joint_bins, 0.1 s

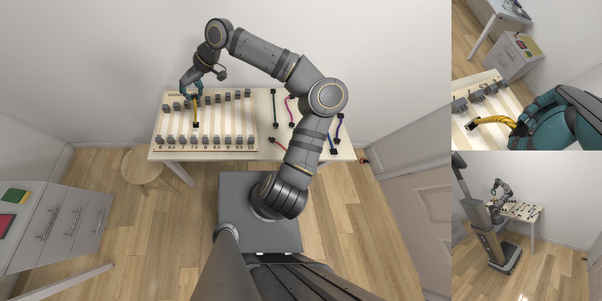R joints 30 61 99 88 -38 69 -41, 407 275 992, 0 0 -100, -19 98 0, 21, tips 13 21 104, 17 55 105, 3 55 105. Torso joints 466. Base. Head 0 66. Camera -1 159 1415, 41 0 -91, 0 -100 0

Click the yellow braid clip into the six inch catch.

118 132 125 122 128 134 117 20 128 128 128 128 128 128 128 128 128 128 128 128 128 128 128
